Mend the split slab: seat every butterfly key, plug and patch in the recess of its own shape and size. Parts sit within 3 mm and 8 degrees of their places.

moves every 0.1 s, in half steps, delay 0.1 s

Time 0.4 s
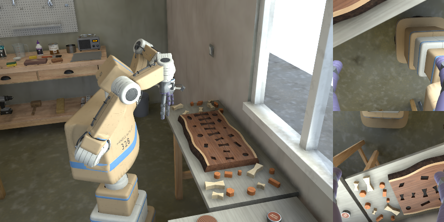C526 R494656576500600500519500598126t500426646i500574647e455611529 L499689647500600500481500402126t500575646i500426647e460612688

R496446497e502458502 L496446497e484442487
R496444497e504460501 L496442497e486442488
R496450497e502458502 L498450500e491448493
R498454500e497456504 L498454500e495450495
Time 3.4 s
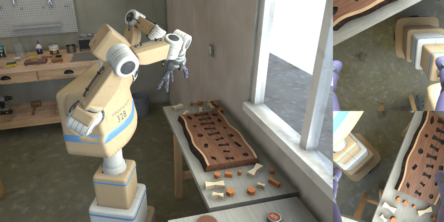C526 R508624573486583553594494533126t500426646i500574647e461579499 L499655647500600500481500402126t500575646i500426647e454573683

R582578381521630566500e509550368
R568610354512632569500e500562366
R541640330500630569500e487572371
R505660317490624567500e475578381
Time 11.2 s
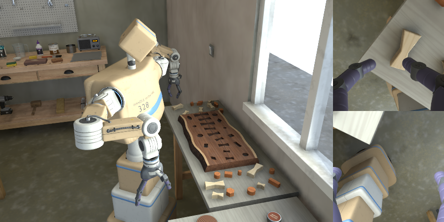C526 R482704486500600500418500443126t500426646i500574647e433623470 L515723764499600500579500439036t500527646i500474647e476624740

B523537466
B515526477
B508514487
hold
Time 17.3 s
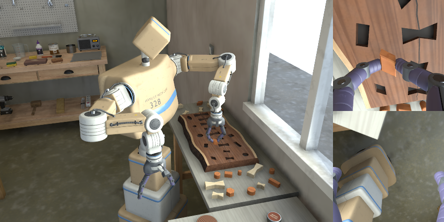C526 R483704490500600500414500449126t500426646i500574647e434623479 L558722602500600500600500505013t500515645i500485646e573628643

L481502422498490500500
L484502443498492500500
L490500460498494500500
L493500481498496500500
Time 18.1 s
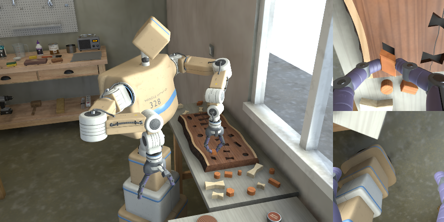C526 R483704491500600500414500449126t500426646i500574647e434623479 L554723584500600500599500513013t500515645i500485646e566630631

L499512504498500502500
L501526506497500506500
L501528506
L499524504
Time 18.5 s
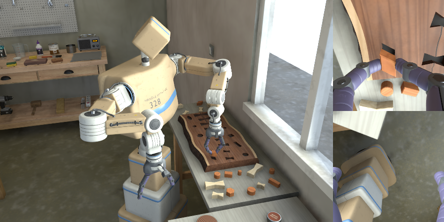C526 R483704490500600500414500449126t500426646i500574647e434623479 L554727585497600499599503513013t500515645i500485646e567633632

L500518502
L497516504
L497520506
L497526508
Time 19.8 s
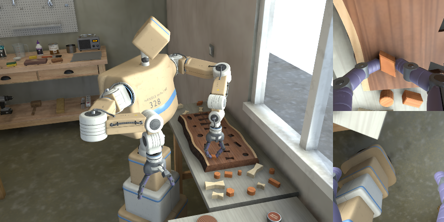C526 R484704490500600500414500449126t500426646i500574647e434623479 L554732585497600499599503513018t500517644i500482646e567636632

L497462504503502494500
L497468504t500499500
L497486504500498498500t500500501i500499500
Lt500502501i500498500
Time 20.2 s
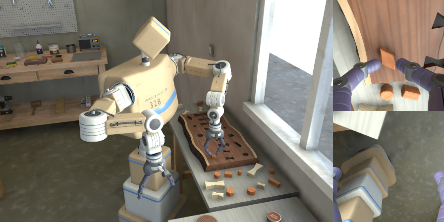C526 R483704490500600500414500449126t500426646i500574647e434623479 L554727585500600500599500512020t500518644i500481646e567633631

Lt500503501
Lt500503501
hold
L499498506
hold
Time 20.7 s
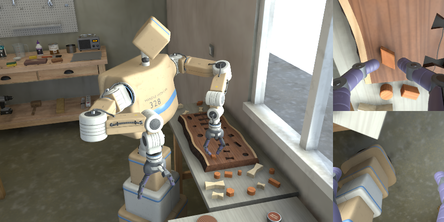C526 R483704490500600500414500449126t500426646i500574647e434623479 L554727585500600500599500513025t500521646i500479646e566633631

hold
hold
L499498504500530500500t500495500i500505500
L499498504500560500500e495482493
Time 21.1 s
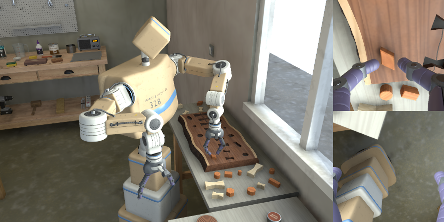C526 R483704490500600500414500449126t500426646i500574647e434623479 L554727585500600500599500512025t500521646i500480646e567632631

L499496504500574500500t500495500
L497496504500574500500t500495500i500505500
L500496502500574500500t500495500i500505500
L500498502500574500500t500495500
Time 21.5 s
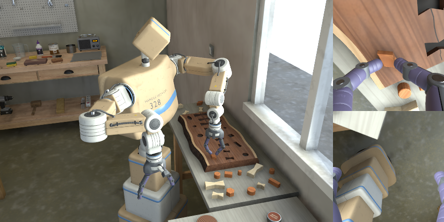C526 R483704490500600500414500449126t500426646i500574647e434623479 L554727585500600500592500462012t500514646i500485646e565628630

L500498502498576500500t500495500i500505500
L497500504498568500500t500495500i500505500
L497514506500546500500t500495500i500505500
L499526508t500496500i500505500
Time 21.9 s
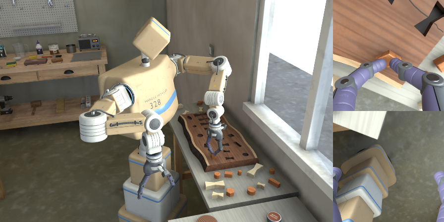C526 R483704490500600500414500449126t500426646i500574647e434623479 L554728585500600500562500422000t500508646i500491647e564627629

L497530508t500499500i500502500
L497534508t500496498i500507497
L497530508t500492496i500513494
Lt500490496i500516493
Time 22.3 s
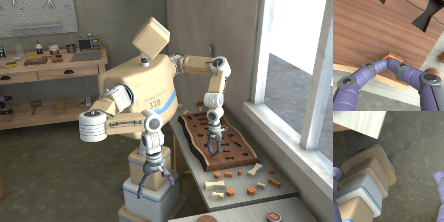C526 R483704491500600500414500449126t500426646i500574647e434623479 L554730585500600499560499420000t500505644i500493645e564628629

Lt500491497
hold
L497524510i500514495
L497504510t500502500i500504498
L496482514t500519503i500485502e501482504
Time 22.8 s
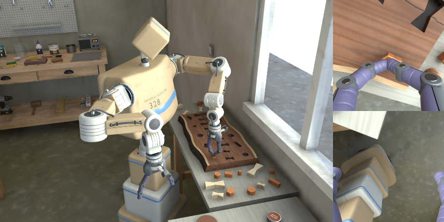C526 R483704490500600500414500449126t500426646i500574647e434623479 L554730585500600499559499420000t500505644i500493645e565628629

L500476528500494500500t500531502i500471502e508476515
L501476545500486500500t500528501i500471502
L505484574500480500500
L508486594500476500500
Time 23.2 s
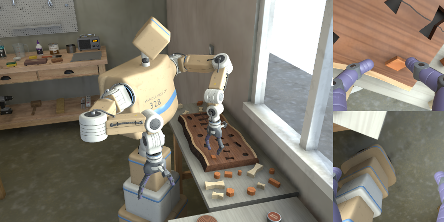C526 R483704490500600500414500449126t500426646i500574647e434623479 L555726594500600500566500425053t500536646i500466647e569623636

L510492607500474500500
L510496611502472500500
L511498615502472500500
L511498615502474500500e524496597
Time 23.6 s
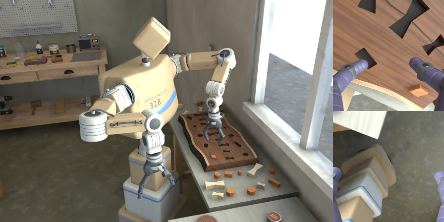C526 R483704491500600500414500449126t500426646i500574647e434623479 L557725616501600500579499438058t500537646i500463647e576622654

L511500617500474502500e518506610
L511500619500472502500e512516623
L511500619500472500500e502530634
L513498617502474500500e488532634
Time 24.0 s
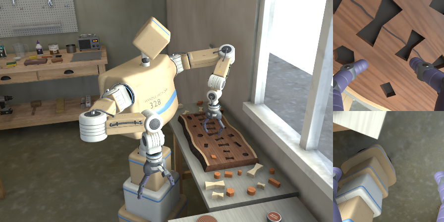C526 R484704491500600500414500449126t500426646i500574647e434623479 L559725639500600499589499455058t500537646i500463647e579625680

L513498615502474500500e473520629
L513498617502472500500
L511498615502472500500
L510498613502474500500
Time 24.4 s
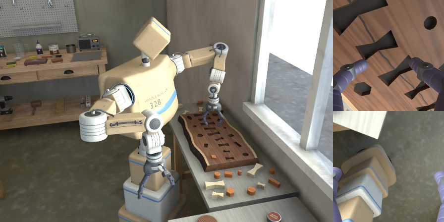C526 R483704491500600500414500449126t500426646i500574647e434623479 L562725663500600499596500472058t500537646i500463647e570629708

L509498615500474498500
L511500617500472498500
L509500617502472500500
L509500615502472500500e398534574
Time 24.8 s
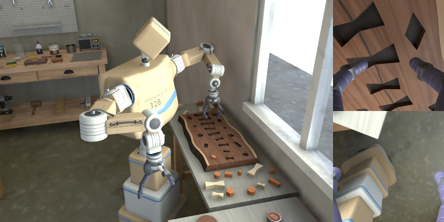C526 R483704491500600500414500449126t500426646i500574647e434623479 L564725686500600499600500491058t500537646i500463647e549637733

L512498613502472500500e407514555
L511498617502472498500e419492541
L511498615502474498500e431482530
L511498615502474498500e444476522
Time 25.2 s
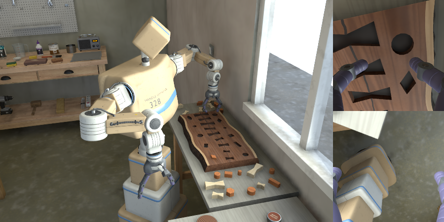C526 R484704491500600500414500449126t500426646i500574647e434623479 L567725709499600499599501510058t500537646i500463647e530637742

Re502498500 L514496613502472498500e460468512
L513496615502472498500e471468508
L512498613502474498500
L512498613502474498500
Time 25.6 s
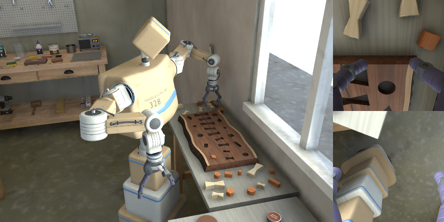C526 R484704491500600500414500449126t500426646i500574647e434623479 L570725732500600499596501529058t500537646i500463647e524632744

L512498613502472498500
L510498611502472500500
L510498613502472500500
L510504609502474498500
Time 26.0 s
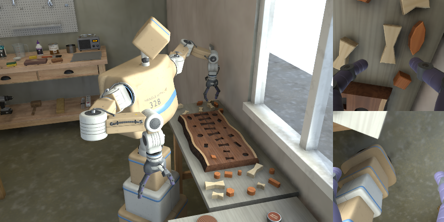C526 R484704491500600500414500449126t500426646i500574647e434623479 L572725756499600499588501547058t500537646i500463647e526631744

L509518590502474498500
L506532572502474500500
L503536545502478500500
L502532527502486498500
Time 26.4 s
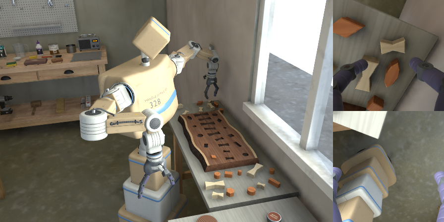C526 R484704491500600500414500449126t500426646i500574647e434623479 L574731771499600499578501562058t500537646i500463647e537635740

L500518512502492498500
hold
hold
hold
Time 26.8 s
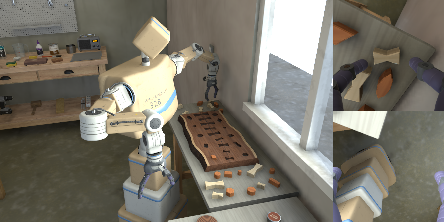C526 R484704491500600500414500449126t500426646i500574647e434623479 L574734773500600500576500565058t500537646i500463647e538636739

hold
hold
L497496495
hold
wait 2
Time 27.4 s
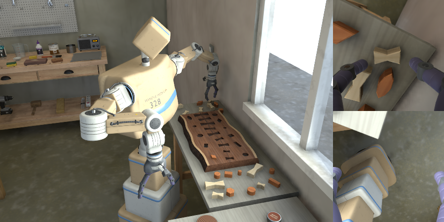C526 R484704491500600500414500449126t500426646i500574647e434623479 L574734773500600500576500565058t500537646i500463647e538636739

L498512498498504500500t500495500i500505500
L496526497498508500500
L496526499t500495500i500505500
L496518499t500495500i500505500
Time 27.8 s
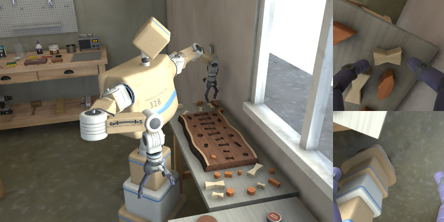C526 R484704491500600500414500449126t500426646i500574647e434623479 L574738772500600499578501562050t500533646i500467647e540638738

L496508499t500495500i500505500
Lt500495500i500505500
Lt500495500i500505500
Lt500498500i500502500
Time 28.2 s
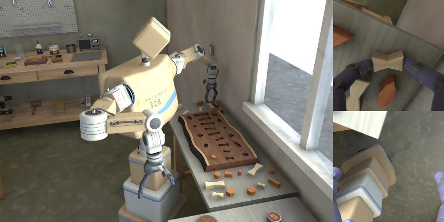C526 R484704491500600500414500449126t500426646i500574647e434623479 L574740772500600499578501562040t500528646i500471647e540638738

Lt500485495i500523492
L498494500t500471488i500543479
L498478500t500461478i500554464
L498456498t500462479i500553465
L496432483500506500500t500461479i500554465
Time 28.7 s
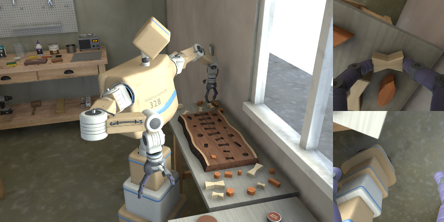C526 R484704491500600500414500449126t500426646i500574647e434623479 L574737772500600499578500562035t500525645i500474646e538637739

L498420461500510500500t500462480
L496432431500512500500
L498456407500512500500
L498480391500512500500
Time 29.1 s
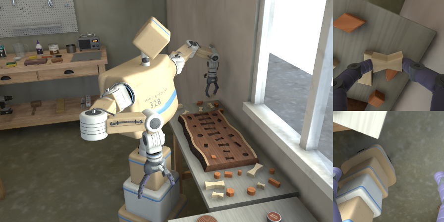C526 R484704491500600500414500449126t500426646i500574647e434623479 L574724763500600500582500557034t500525645i500474646e528630743

L499492387500510500500
L499498385498510502500
L499498383498510502500
L497498386498510502500
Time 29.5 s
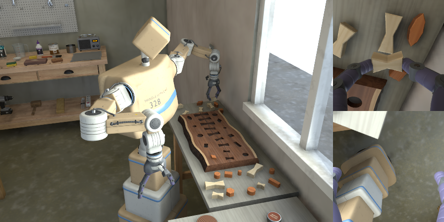C526 R484704491500600500414500449126t500426646i500574647e434623479 L574723740500600501586499550034t500525645i500474646e526630743

L497498386498510500500
L499496387498510500500
L499496385498510500500
L499498385498510502500
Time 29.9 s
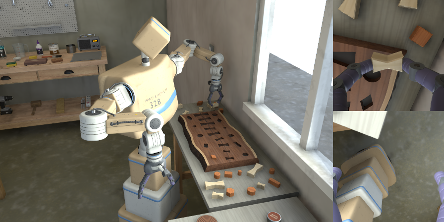C526 R484704491500600500414500449126t500426646i500574647e434623479 L574722717500600501590499544034t500525645i500474646e534632741

L498498389498510502500
L499498387498510500500
L497498386498510500500
L498498389498510500500
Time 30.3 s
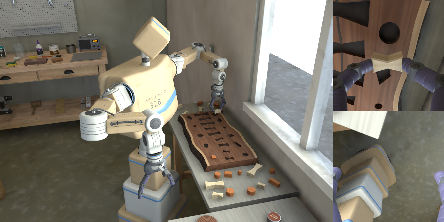C526 R484704491500600500414500449126t500426646i500574647e434623479 L574723694500600500593499538034t500525645i500474646e549636733

L499496387500510500500e586518428
L499496387500510500500e586506414
L499496387498512500500e581490405
L498498389498510502500e572484399
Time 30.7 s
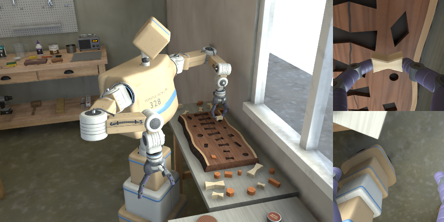C526 R484704491500600500414500449126t500426646i500574647e434623479 L574722670501600500595499531034t500525645i500474646e566638716

L498496389500510502500e565474388
L498496389500510500500e556464381
L499496387498510500500e542456377
L498496389498510500500e528464377
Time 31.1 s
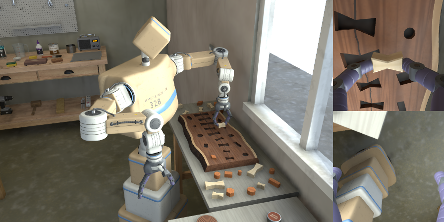C526 R484704491500600500414500449126t500426646i500574647e434623479 L575722647500600500597500524034t500525645i500474646e577631692

L498496389500510500500
L498496389498510500500
L498498389498510500500
L498498391498512500500
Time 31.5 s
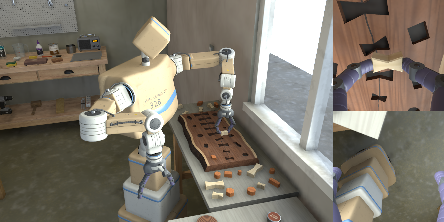C526 R484704490500600500414500449126t500426646i500574647e434623479 L575722624500600500599500517034t500525645i500474646e579629669

L498498389498512500500
L500496389498510500500
L499498395498510498500
L500500405498508498500
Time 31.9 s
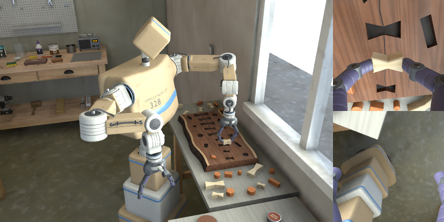C526 R483704490500600500414500449126t500426646i500574647e434623479 L575722600499600500600501509034t500525645i500474646e575630647

L500502421498508498500
L501502439498506500500
L500500458498504500500
L499498480
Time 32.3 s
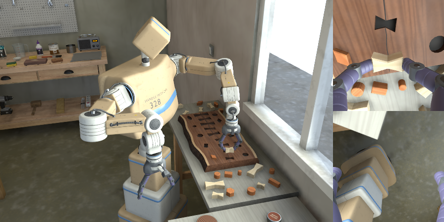C526 R483704490500600500414500449126t500426646i500574647e434623479 L575723585500600500600500504034t500525645i500474646e568632633

L499498496
hold
hold
hold
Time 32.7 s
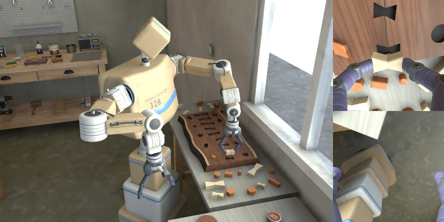C526 R483704491500600500414500449126t500426646i500574647e434623479 L575723583500600500600500504034t500525645i500474646e567632632

hold
L499498508
hold
hold
hold
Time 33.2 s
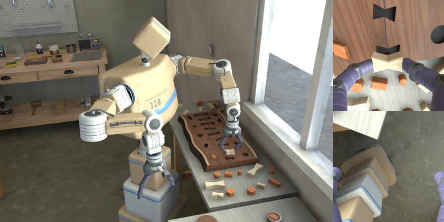C526 R483704490500600500414500449126t500426646i500574647e434623479 L575723583500600500600500504034t500525645i500474646e568632633

L499512504502502502500
L499526504
L499530504
L500522502
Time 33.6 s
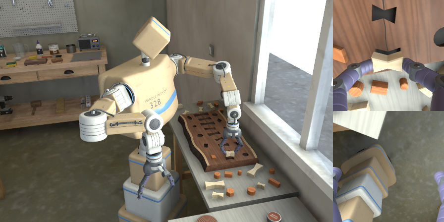C526 R483704490500600500414500449126t500426646i500574647e434623479 L575728583499600500600501503034t500525645i500474646e567635632

L497518504
L497516504
L497520506
L497528508
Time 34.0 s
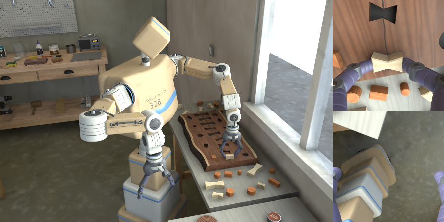C526 R483704490500600500414500449126t500426646i500574647e434623479 L575731583499600500600501503034t500524645i500474646e566637631

L497526508
hold
hold
L497508506t500479492i500532488
L497502504t500501500i500501501
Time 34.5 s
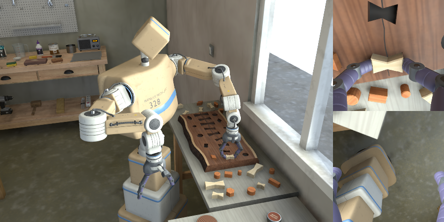C526 R483704490500600500414500449126t500426646i500574647e434623479 L575732583499600500600501503034t500524644i500473646e566638631

L499500504t500502500i500499500
L497496504t500503500i500497500
L495478505e500480500
L495462505498500498500
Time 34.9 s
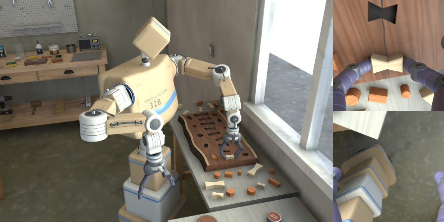C526 R484704490500600500414500449126t500426646i500574647e434623479 L575732583499600500600501503041t500528645i500470646e566637631

L495468505t500501500
L497486506500500498500t500502500
Lt500503501i500499500
hold
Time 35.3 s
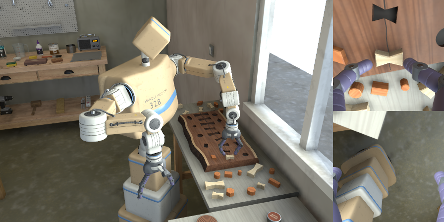C526 R483704491500600500414500449126t500426646i500574647e434623479 L575727584500600500600500503043t500529645i500470646e567634632

Lt500497501i500504500
hold
hold
Lt500496500i500504500
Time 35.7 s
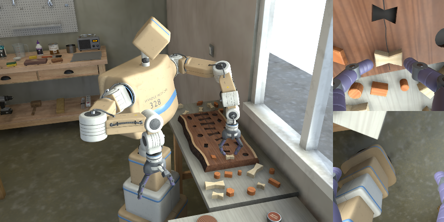C526 R483704490500600500414500449126t500426646i500574647e434623479 L575727583500600500600500503038t500528646i500472646e567634632

Lt500496500i500504500
Lt500496500
Lt500496500i500504500
Lt500496500i500504500
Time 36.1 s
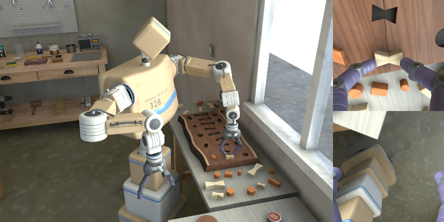C526 R483704490500600500414500449126t500426646i500574647e434623479 L575727583500600500600500503030t500523646i500476646e567634632

Lt500496500
Lt500496500i500504500
Lt500496500
Lt500496500i500504500
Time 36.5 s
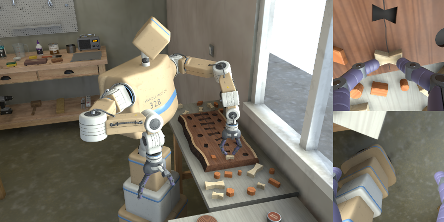C526 R483704490500600500414500449126t500426646i500574647e434623479 L575727583500600500600500503021t500518646i500481646e567634632

Lt500496500i500504500
Lt500496500
Lt500496500i500504500
Lt500496500
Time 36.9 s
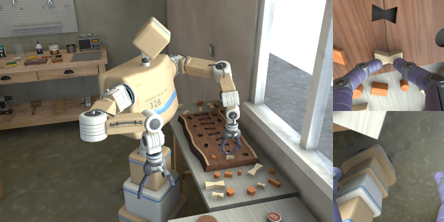C526 R483704490500600500414500449126t500426646i500574647e434623479 L575727583500600500600500503012t500513646i500485646e567634632

Lt500496500i500504500
Lt500496500i500504500
Lt500496500
Lt500496500i500504500
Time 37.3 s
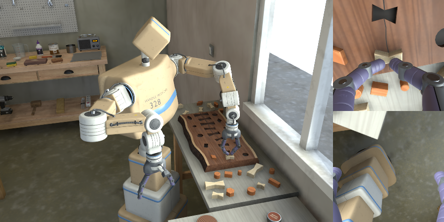C526 R483704490500600500414500449126t500426646i500574647e434623479 L575727583500600500600500503003t500508646i500489646e567634632

Li500504500
hold
L497500504t500499500i500504500
L497514504i500502499
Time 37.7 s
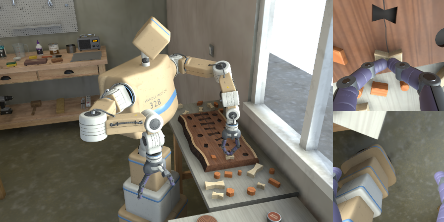C526 R483704490500600500414500449126t500426646i500574647e434623479 L575727583500600500600500503000t500506646i500492647e567634632

L497526506t500495498i500507497
L497532508t500494498i500508497
L495538507t500491496i500513494
Lt500489496i500515494
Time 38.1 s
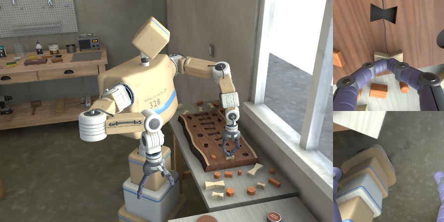C526 R483704491500600500414500449126t500426646i500574647e434623479 L575730583501600500600499503000t500504645i500492645e567636632

hold
L495528507t500491496
hold
L495524509
L495504507t500500499i500507497
